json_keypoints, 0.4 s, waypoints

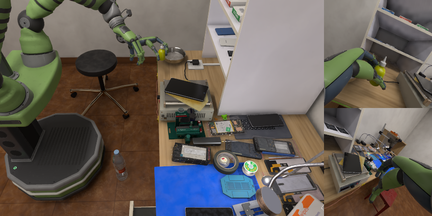R 618 -70 994, 17 -18 -97, 57 -79 25, 60, tips 15 3 146, 23 78 144, 6 78 144. L 738 157 869, 56 -69 -45, -83 -47 -30, 37, tips 16 -16 147, 23 -68 145, 6 -69 145. Camera 708 -918 1560, 2 70 -72, 100 -3 1
{"right": {"points": [597.1, -48.3, 1110.3, 595.0, -38.4, 984.2, 640.4, -101.1, 1003.8], "thumb": [15.0, 3.3, 145.5], "index": [22.8, 77.9, 143.9], "middle": [6.1, 78.4, 143.9]}, "left": {"points": [670.9, 240.0, 923.2, 714.5, 143.3, 860.2, 761.9, 170.4, 877.5], "thumb": [15.6, -16.1, 147.5], "index": [22.8, -68.2, 144.9], "middle": [5.7, -68.6, 144.6]}}

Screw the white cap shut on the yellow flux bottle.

{"right": {"points": [562.1, -103.0, 1111.0, 566.8, -102.2, 984.6, 627.3, -146.9, 1011.9], "thumb": [15.1, 3.8, 145.6], "index": [22.8, 78.0, 143.8], "middle": [6.1, 78.1, 143.8]}, "left": {"points": [724.6, 331.8, 908.1, 775.3, 239.2, 847.3, 809.9, 259.4, 860.0], "thumb": [16.6, -31.4, 147.6], "index": [21.0, -54.1, 140.7], "middle": [6.1, -60.6, 142.1]}}
